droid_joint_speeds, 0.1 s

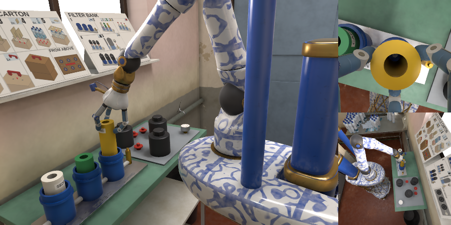R joints -65 10 -38 128 18 19 104, 447 218 219, 38 20 -90, 2 -98 -21, 52, tips 0 -34 146, 31 17 146, -28 16 146. Torso joints 566. Base. Camera -276 679 541, 64 -70 -32, -75 -66 -5

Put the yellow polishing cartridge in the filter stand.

[0.35, 0.25, 0.42, 0.18, 0.46, -0.45, -0.43, 0.74, 0.000, 0.000, 0.000, 0.000, 0.000, 0.000, 0.000, 0.000, 0.000, 0.000, 0.000, 0.000, 0.00]
